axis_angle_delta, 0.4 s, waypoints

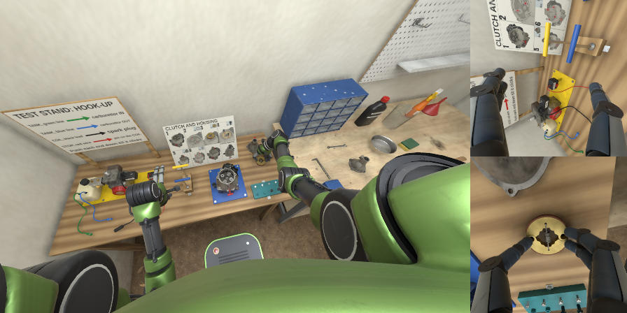R 598 -304 846, 0 0 -100, -11 -99 0, 50, tips 0 -34 145, 12 32 146, -12 33 147. L 447 247 1077, 76 5 -64, -64 -4 -76, 126, tips 0 75 145, 12 -74 147, -12 -74 147. Base. Head -12 58. Camera 100 -14 1763, 52 -11 -85, -21 -98 0

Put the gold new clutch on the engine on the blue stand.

right position: -0.1 0.0 0.9; rotation: -0.27 0.11 0.96 0.5; gripper: 3.4; thumb: 0.0 1.7 -0.5; index: 0.0 -1.2 -0.3; middle: 0.0 -1.3 -0.3
left position: 0.0 0.0 0.0
base: 0.0 0.0 0.0
